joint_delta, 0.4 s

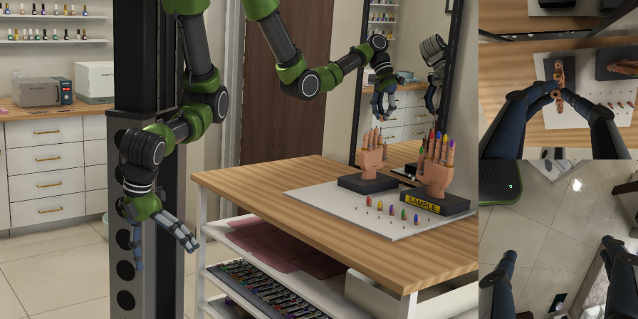R joints 86 -36 125 -10 -90 -86, 142 -371 102, 50 0 -87, 87 0 50, 126, tips 0 -75 146, 12 74 147, -12 74 147. L joints 58 28 86 40 -110 95, 426 654 266, 2 11 -99, 75 -66 -6, 4, tips 0 11 145, 12 -9 146, -12 -12 146. Torso joints 776. Base. Camera 708 -1375 637, -36 89 -27, 92 38 4

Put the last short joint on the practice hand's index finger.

L499490477491525479496t500488495i500514494m500513494 B500500500
